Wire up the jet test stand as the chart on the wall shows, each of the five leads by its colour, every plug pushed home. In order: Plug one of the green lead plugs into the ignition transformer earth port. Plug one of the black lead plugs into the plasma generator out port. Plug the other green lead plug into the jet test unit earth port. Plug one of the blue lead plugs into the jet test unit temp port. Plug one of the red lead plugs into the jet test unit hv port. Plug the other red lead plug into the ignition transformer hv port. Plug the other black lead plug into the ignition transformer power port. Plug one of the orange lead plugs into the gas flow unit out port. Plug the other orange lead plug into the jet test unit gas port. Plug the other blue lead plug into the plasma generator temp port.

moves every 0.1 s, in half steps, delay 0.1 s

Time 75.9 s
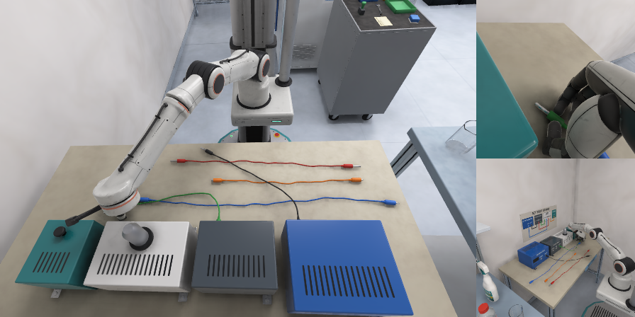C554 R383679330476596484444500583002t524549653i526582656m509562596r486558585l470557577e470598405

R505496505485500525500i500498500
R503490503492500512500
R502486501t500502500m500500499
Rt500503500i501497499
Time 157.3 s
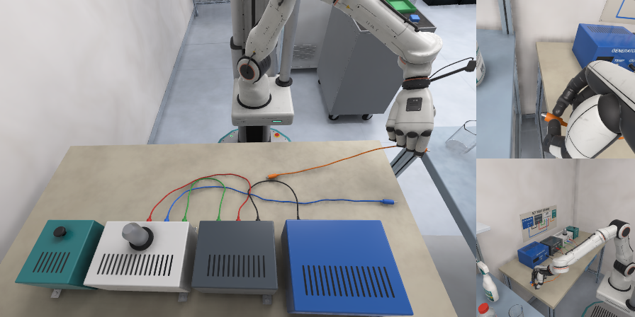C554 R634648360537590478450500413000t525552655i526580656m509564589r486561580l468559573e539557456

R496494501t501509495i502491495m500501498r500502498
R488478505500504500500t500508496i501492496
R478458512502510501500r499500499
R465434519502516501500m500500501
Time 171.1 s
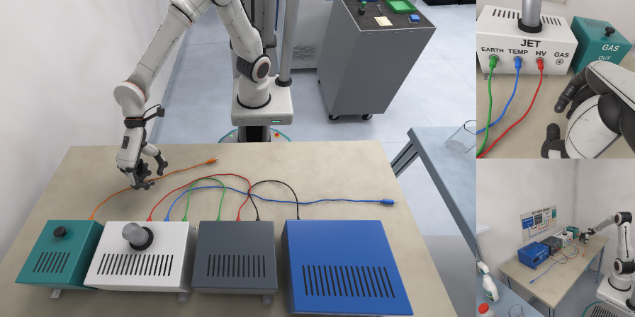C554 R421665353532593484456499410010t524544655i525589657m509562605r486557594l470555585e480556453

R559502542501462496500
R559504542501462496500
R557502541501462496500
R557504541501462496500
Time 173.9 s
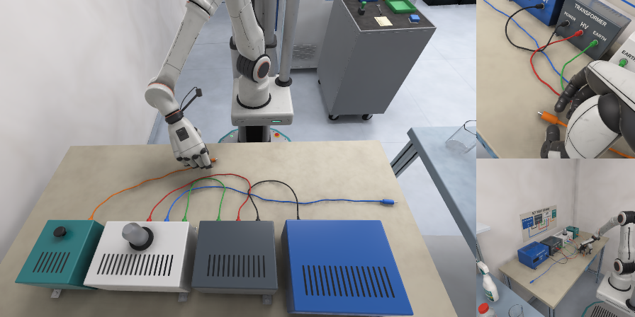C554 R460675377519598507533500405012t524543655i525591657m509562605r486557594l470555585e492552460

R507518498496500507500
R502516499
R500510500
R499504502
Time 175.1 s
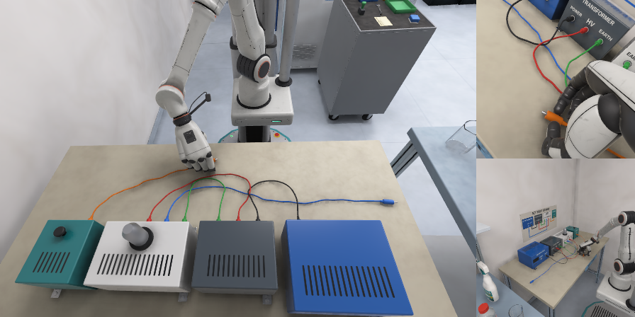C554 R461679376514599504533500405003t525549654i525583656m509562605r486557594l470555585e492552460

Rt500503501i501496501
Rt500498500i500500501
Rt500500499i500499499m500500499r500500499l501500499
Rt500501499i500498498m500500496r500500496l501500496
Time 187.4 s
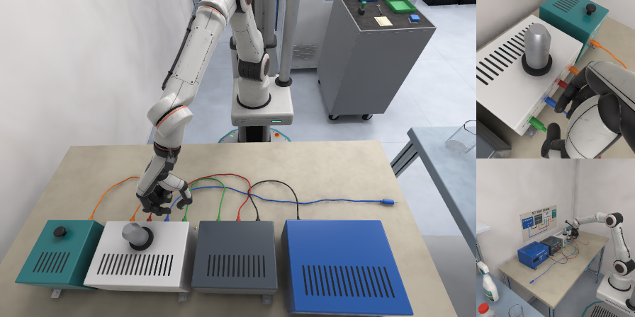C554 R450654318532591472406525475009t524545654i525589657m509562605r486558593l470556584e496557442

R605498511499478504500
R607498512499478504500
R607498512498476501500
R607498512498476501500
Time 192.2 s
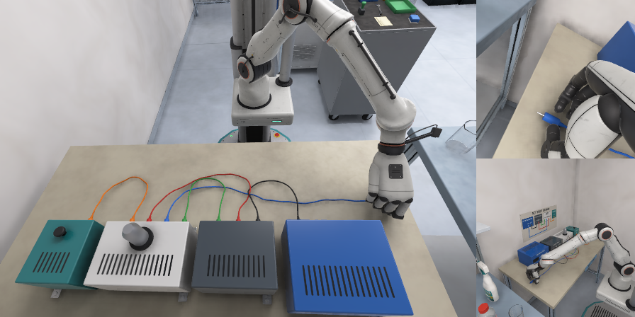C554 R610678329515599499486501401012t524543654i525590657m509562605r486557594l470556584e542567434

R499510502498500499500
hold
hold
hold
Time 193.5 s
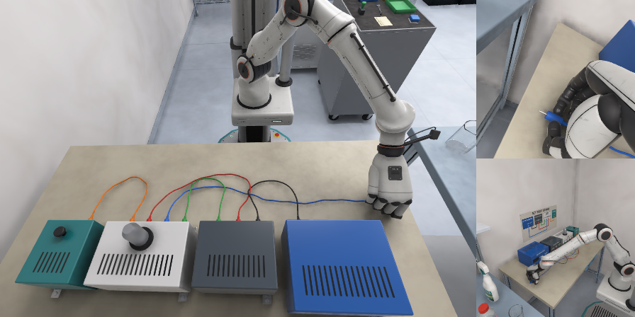C554 R611679329515599498487500401001t524550654i525583657m509562605r486557594l470556584e542567434

Rt501501499m500499495l501500496
Rt500502500r500500496
Ri500498500m500500495r500500496l501501496
R498498501498500491500m500500496r500500496
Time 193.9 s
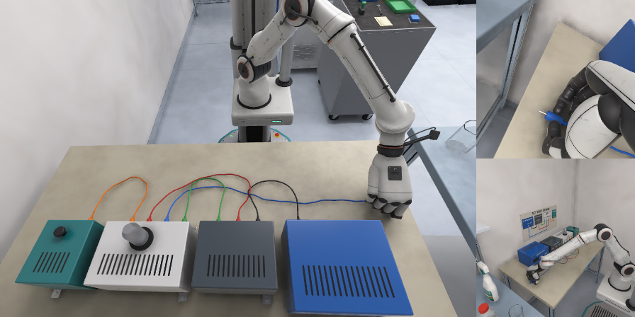C554 R611679329515599498487500401000t524550654i526582656m509561599r486557588l470556580e542567434

R496500501496500476500m500500496r500501496l500501497
R494502500495500465500t501503499m500501497l500501498
R494502500494502461500
R497498503497502468500r499502499
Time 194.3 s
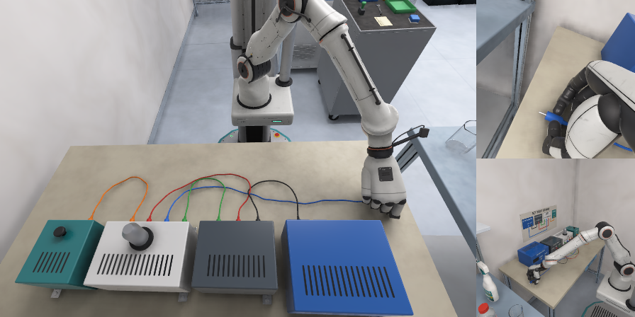C554 R611679329536593495486500401001t525550654i526581656m509562595r486558585l470558576e537564435

R499492504499500483500
R499488502
R498490501
hold
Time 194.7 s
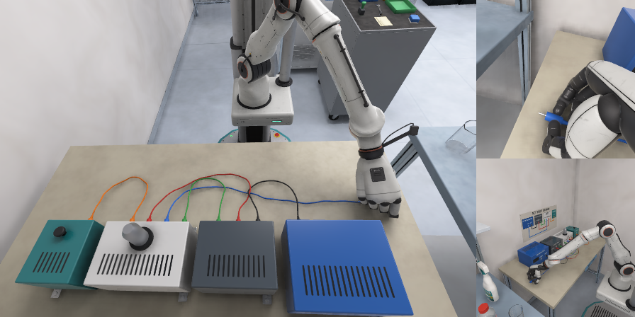C554 R612677329542590494486500401001t525550654i526582657m509562595r486559584l469558576e535563436

hold
hold
R498478501500504500500t500507498i501493497
R495458503500512500500t501513495i502487494
R487444503498522501500t502518492i503483491m500501498r500501498l500501498
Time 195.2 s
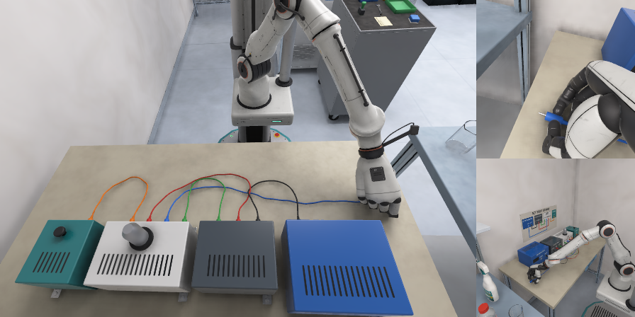C554 R611675329542590493484500401000t524551654i526581656m509562595r486559584l469558576e534562438

R479442502498530501500m500501497r500501497
R466446501497536503500t503518492i504483491m500501496r500501497l500501497
R456456500497536503500t503517492r500501497
R451464498497536503500i502483490
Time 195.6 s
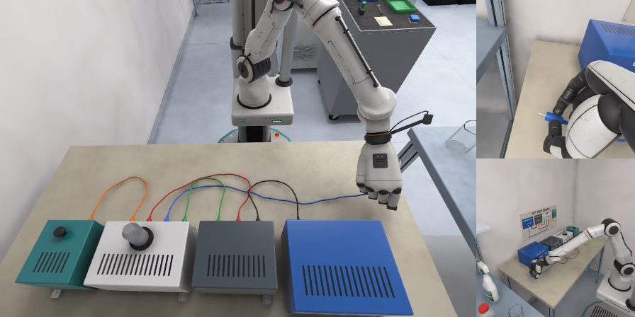C554 R606663328539591482462498408000t524552654i532580656m509564591r486560581l469559574e532558444

R442472498499538504500
R440480498499538504500t505518490m500500499
R440486498499536504500
R440490498500536506500
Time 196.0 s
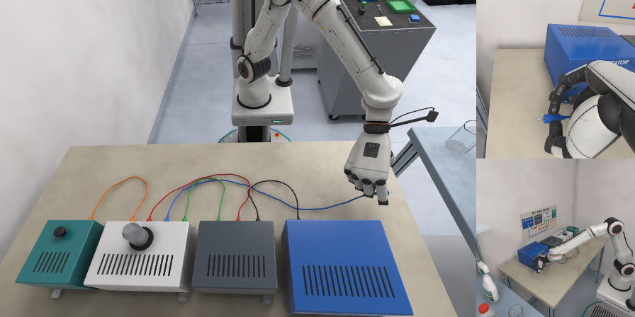C554 R593658327531591472438497422000t522552654i535578655m509564590r486561580l469559573e531557446

R439494495500538506500
R441498496498538506500t507518490i495485491
R439500495499538504500
R438498497501538504500
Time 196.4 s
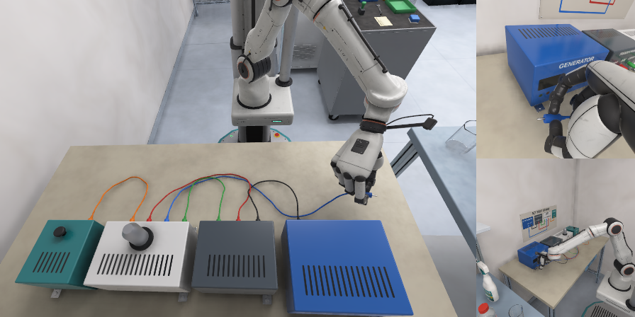C554 R580657326520591464419495442000t523552654i534578656m509564589r486561580l469559573e532558444

R438500497501538504500
R439502495500536506500t508519490i496484491l500500499
R438504493500538506500
R440506493501538504500
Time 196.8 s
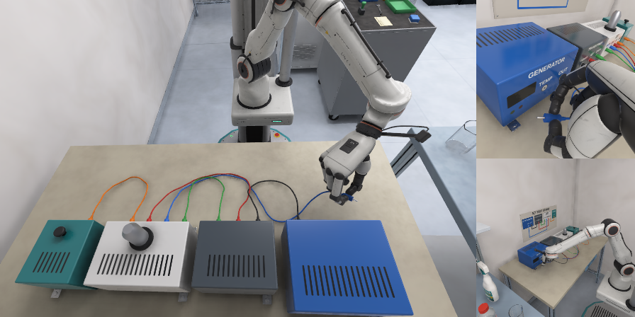C554 R566657324507592461406493466000t525552655i530579656m509564589r486561580l468559572e534561440

R441510494501536504500i500484491
R450522494501536504500
R460534493501536504500
R476538489501526504500t503519490i503485492
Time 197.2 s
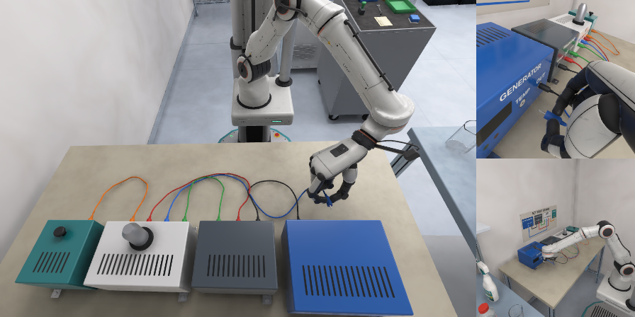C554 R554661323494592462401491493000t528552654i526580656m509564589r486561580l468559572e537566431

R491532489501516502500
R497518495
R498506499
Rt502518491i502484490
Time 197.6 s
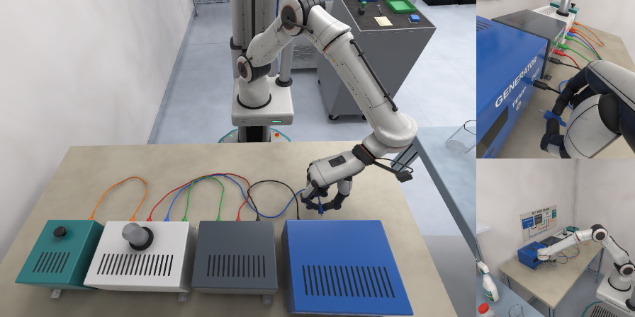C554 R552667321489592463401489503000t528552654i527580657m509564589r486561580l468559572e540571427

hold
hold
hold
hold
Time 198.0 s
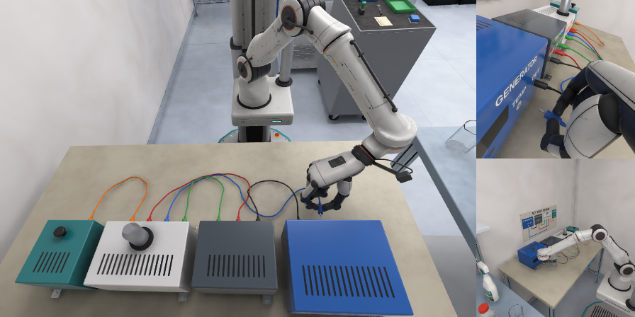C554 R552667321489592463401489503000t528552654i526580657m509564589r486561580l468559572e540571427

hold
R498496491504496499500
R497496481508490500500
R497498472513486499500
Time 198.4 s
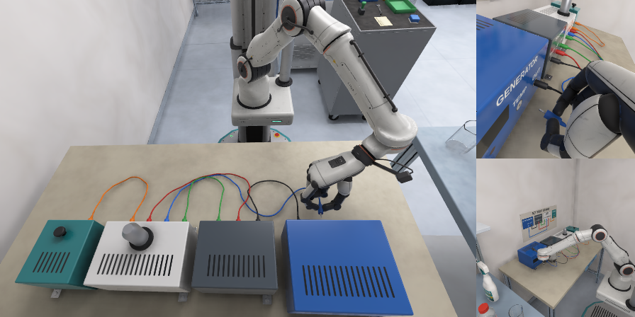C554 R552667319490593465401489500000t528552654i526580657m509564589r486561580l468559572e540571426

R497498472513484499500
R496498476509490498500t501518491
R497496482502496499500
R498498491
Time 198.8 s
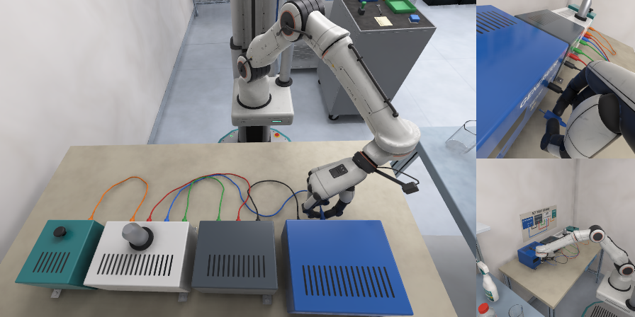C554 R552667314493596472401490491000t528552654i526580657m509564589r486561580l468559572e539574422

hold
hold
hold
hold
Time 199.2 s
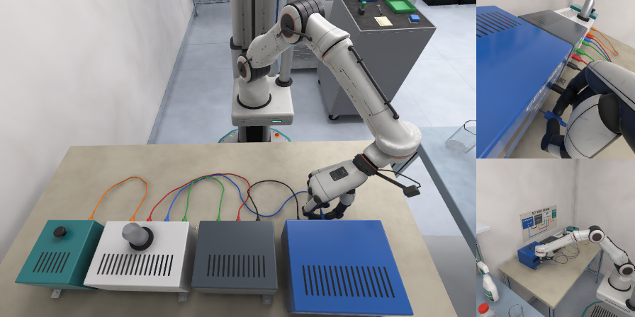C554 R552667313493596472401490491000t528552654i526580657m509564589r486561580l468559572e539574422

Rt501517491i504483490
hold
R499498504
Rt501518491i494483489
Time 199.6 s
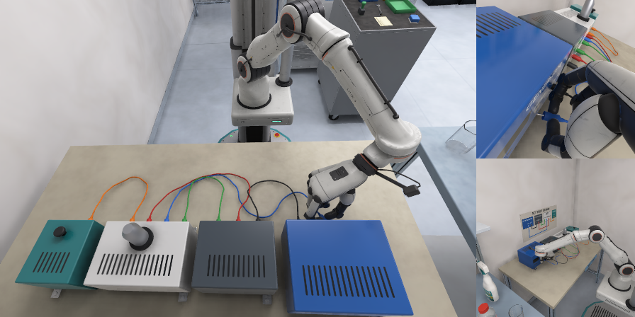C554 R552667313493596471401490491000t525552655i537578656m509564589r486561580l468559572e539574423

hold
R498498501t505517491i493486491
Rt506515492i494486492
Rt506511494i497490495m500501499r499501499l501501500
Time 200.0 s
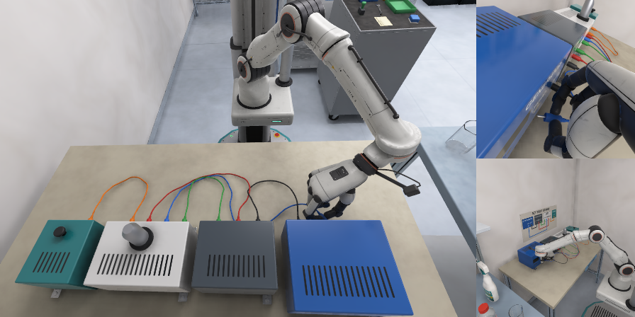C554 R552667313493596472401490491000t525551655i526579656m509564589r486561580l468559572e539574423

Ri501492496
Ri502491496
hold
Ri502490495
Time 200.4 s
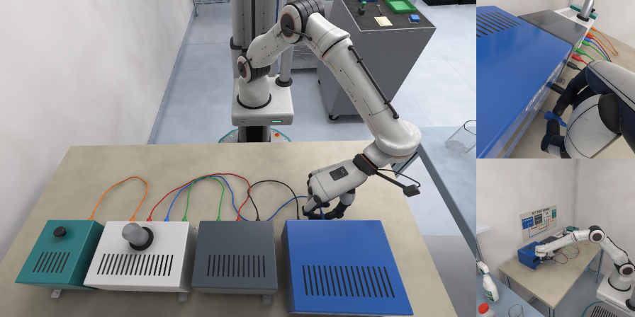C554 R552667313493596472401490491000t527551654i526580657m509565588r485561579l469560572e539574423

R498498501t502513494i502489494m500500501
R496498499t501513494
R495498496i502488493
Rt501513494
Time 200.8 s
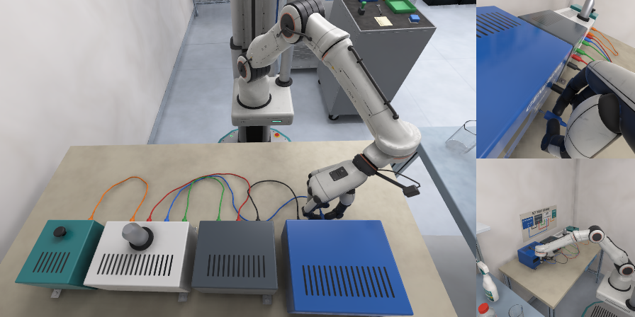C554 R552667312493596472401490491000t527552654i526580657m509565589r485561579l469560572e539574422

Ri502487493
Rt502514494
hold
Rt502515493i503486492
R498496499t501515493
R497496497
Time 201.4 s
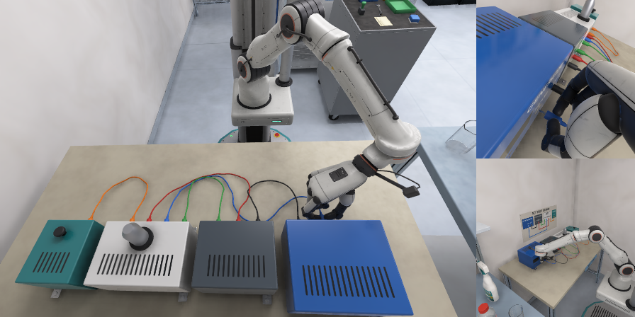C554 R552667312493596471401490491000t527552654i526580657m509565589r485561579l469560572e539574422

R498498493i503485491
R498498491t502516492
R498498491t502517492i503483490
hold
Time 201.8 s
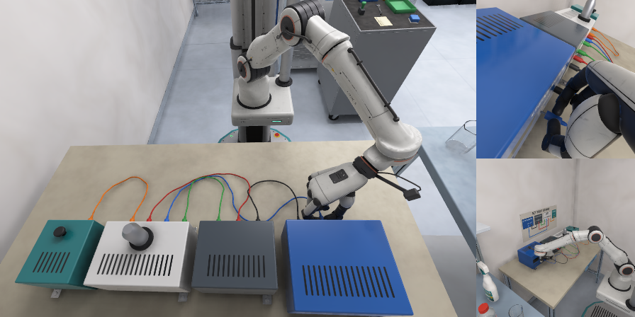C554 R551667311493596472401490491000t527552654i528580657m509565589r485561579l469560572e539575421

hold
Ri500482489
hold
R502496501500502500500
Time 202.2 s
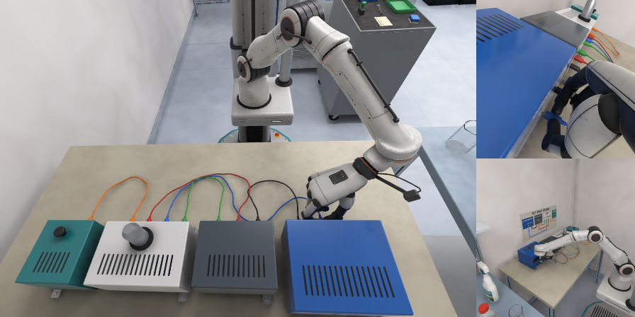C554 R551667310493596472401490491000t526552654i526580657m509565589r485561579l469560572e539575421

R501496502502508501500
R504496501504514499500
R504498499504516499500
R502498501504512501500
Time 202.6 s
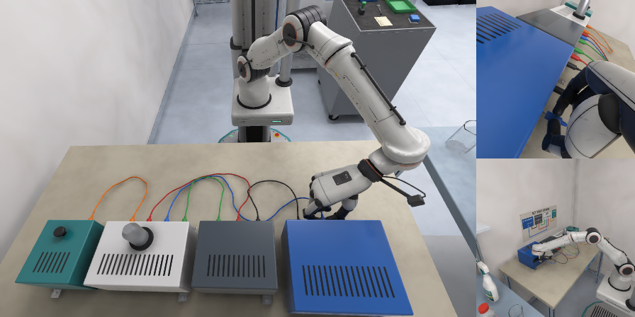C554 R552667310491596475400491500000t526552654i526580657m509565589r485561579l469560572e541580417

R502498501502506501500
R499498502
hold
hold
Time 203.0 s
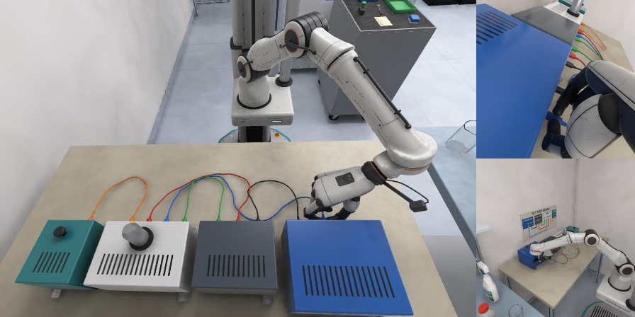C554 R552667310490597476401490503000t526552654i526580657m509565589r485561579l469560572e542581416

R497498495
R497500489
R496500486
R496500484
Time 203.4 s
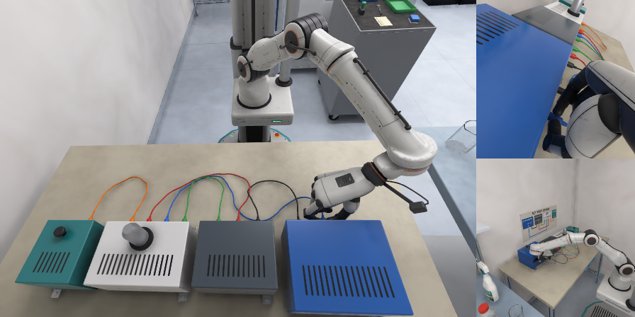C554 R552667309490597476401490503000t525553654i526580657m509565589r485561579l469560572e542582415

R497498482
R497498482498498499500t502516492
R497500489487498501500
R498500493477496502500
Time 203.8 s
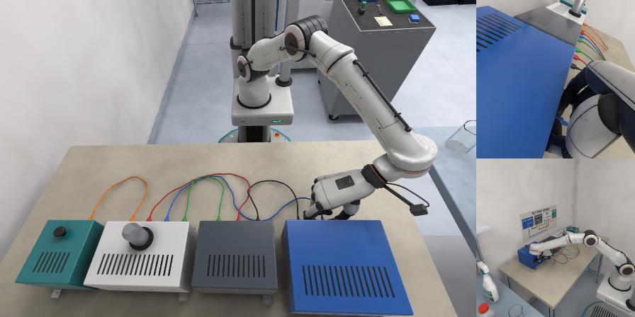C554 R552667308490595472401490503000t523553654i526580657m509565589r485561579l469560572e542582416

R497502495483498501500
R498500493494498500500
hold
hold
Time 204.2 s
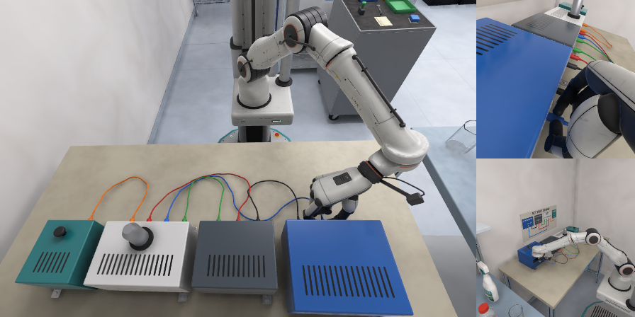C554 R552667307490593464401490503000t523553654i526580656m509565589r485561579l469560572e542579418

R498500499
R498498506
R498498506
hold
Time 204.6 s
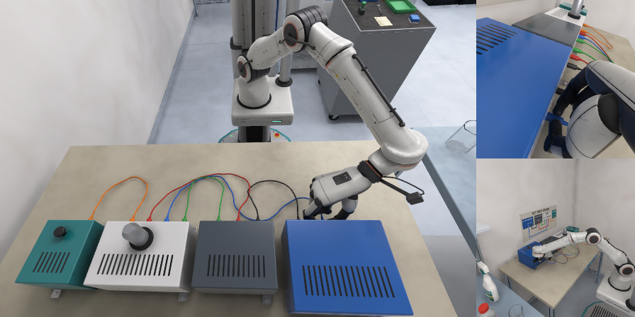C554 R552667308490593464401490503000t524553654i526580656m509565589r485561579l469560572e541578419

hold
Rt502509496i502491496
R499498502t499500500i500499500l500500501
Rt500499500i500501500l500500501
R498498499t500498500i500501500l501500500
Rt500498499i500501499l501500500
R499494504t500497500i499502500
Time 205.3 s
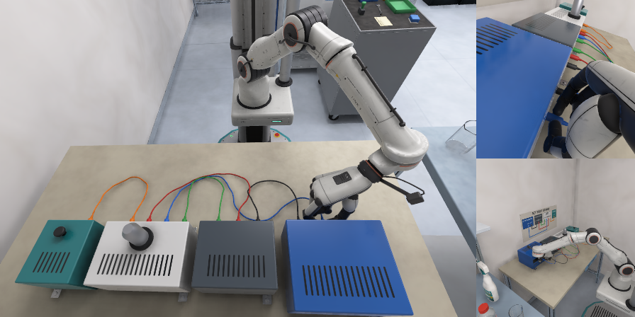C554 R552667308490593464401490503002t523550654i526582657m509565589r485561579l468560572e541578418

R499478512t501494500i499507499m500498506r500498505l501497503
R498456520t501495501m500497510l500498503
R498436529m500498511r501497510l501499506
R498428535i500501500m499500508r500499506l501499504
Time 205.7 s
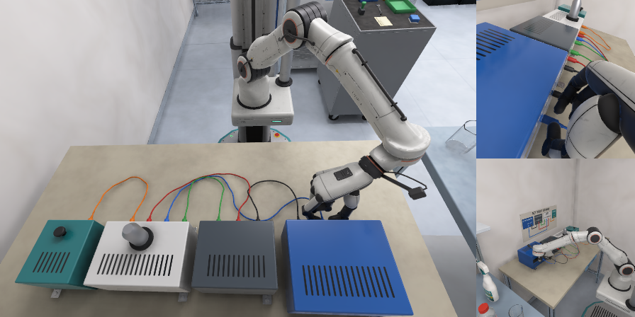C554 R552661310490593464401490502009t524545654i525589656m509562597r485559584l468558575e540574423

R500434531m499500506r500500505l502497505
R499450525r500500503l501498505
R499474512r500500503l501499505
R499492504r500500502
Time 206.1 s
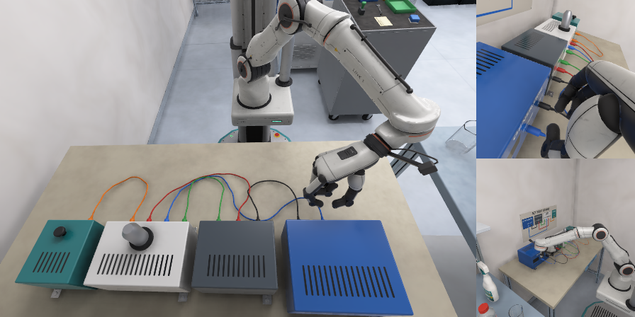C554 R552648316490593464400490502010t524544655i525589656m509561604r486558591l470555582e538569428

Rr500499502
hold
R499496504498500499500t500497500i499503501r500499501
R499486512492500498500t499491500i498508500m500501501l500500501
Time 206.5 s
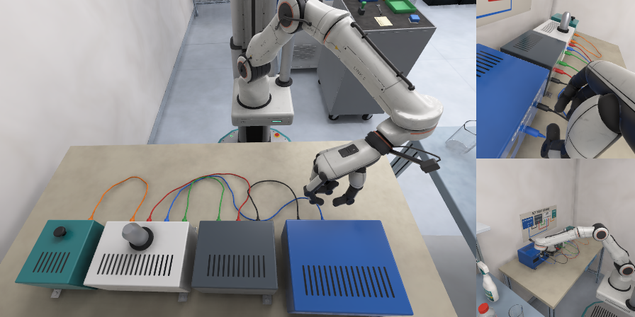C554 R552648316490593464401490502010t524544655i525590656m509561605r486557593l470555584e538569428

R497474524486500498500t498486503i497513503
R497458539478500498500t495487509i498511508
R499448548472500496500t496492509
R500442552468500495500i499505506
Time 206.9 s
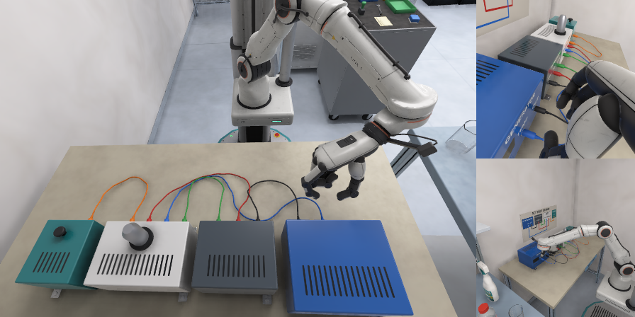C554 R552642321492588452400492503032t521529661i522604663m509562606r486557594l470555585e533561439

R498444551468500497500t499499502i499503503
R498446551468500497500
R498446549468498495500
R499446548470500496500t502498501
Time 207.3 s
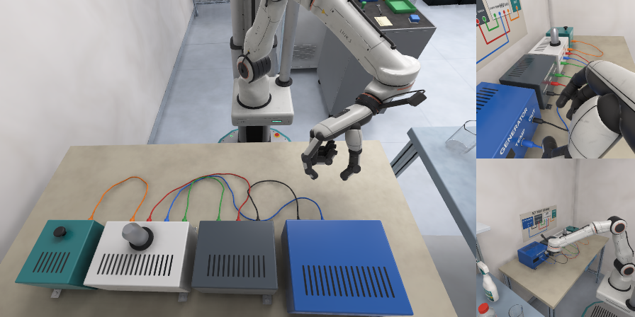C554 R553629331495573432400497504036t519527665i521607667m509562606r486557594l470555585e525553455

R500450546472500496500
R500462535478500498500
R498474522486500498500
R497488510494502500500
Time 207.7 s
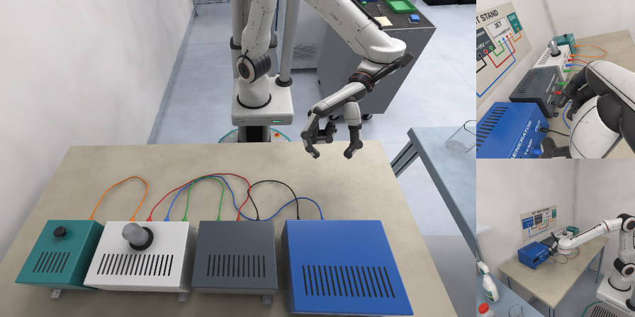C554 R553618339497559419400500503038t521526666i521607667m509562606r486557594l470555585e520551463

R497496503498502499500
hold
hold
hold
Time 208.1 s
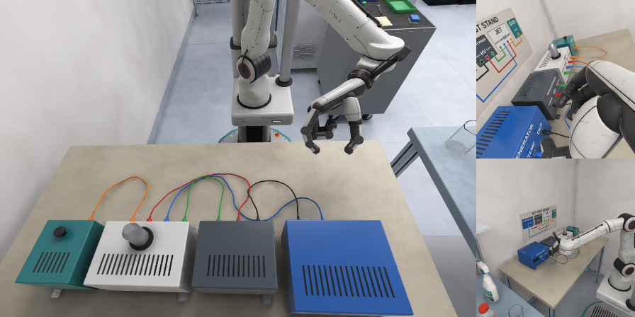C554 R553617339497557418400500504038t521526666i521607667m509562606r486557594l470555585e520551463

hold
hold
hold
hold
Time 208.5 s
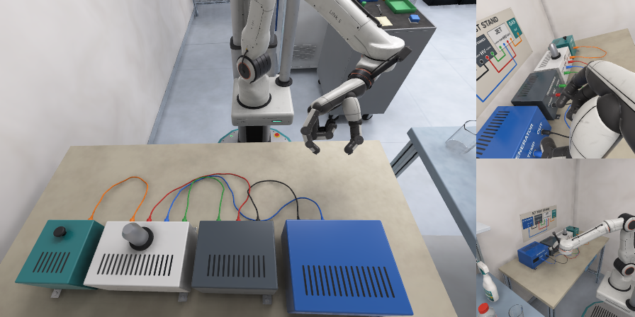C554 R553618339497557418400500504038t521526666i521607667m509562606r486557594l470555585e520551463

hold
hold
hold
hold
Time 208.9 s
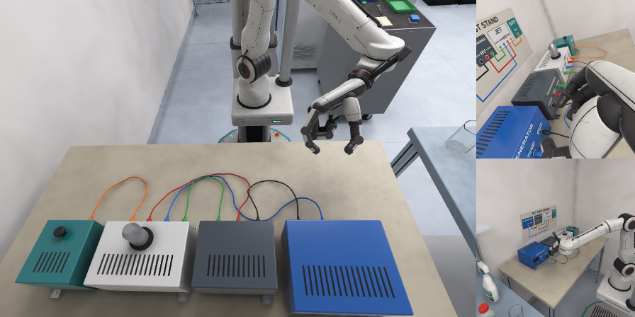C554 R553618339497557418400500504038t521526666i521607667m509562606r486557594l470555585e520551463

done
